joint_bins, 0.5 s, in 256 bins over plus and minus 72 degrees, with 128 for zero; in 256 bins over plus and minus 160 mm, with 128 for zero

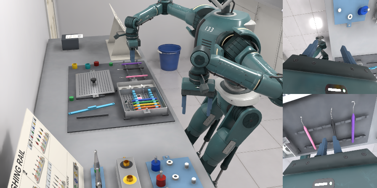R joints 103 68 -107 113 -87 83 -136, 412 -313 88, 0 1 -100, 1 -100 -1, 20. L joints 135 100 -115 122 -86 111 -86, 293 442 172, 0 0 -100, 94 -34 0, 75. Torso joints 389. Base. Camera 660 1443 785, -15 -88 -46, -99 17 -1

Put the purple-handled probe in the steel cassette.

122 143 128 115 124 125 101 45 128 128 128 128 128 128 128 174 128 128 128 128
